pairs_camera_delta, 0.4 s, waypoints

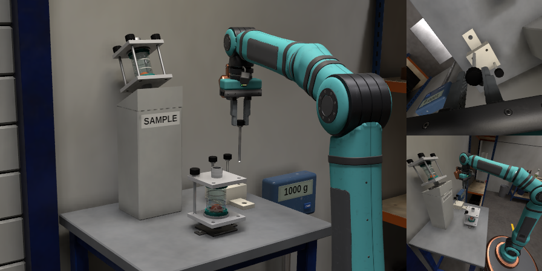R 106 -41 1662, -1 98 20, -96 5 -29, 25. Camera 529, 1 -98 -19

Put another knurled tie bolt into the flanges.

position x=-8 y=-18 z=-131 rotation rx=+0.5 ry=-36.6 rz=-7.3 grip=-25
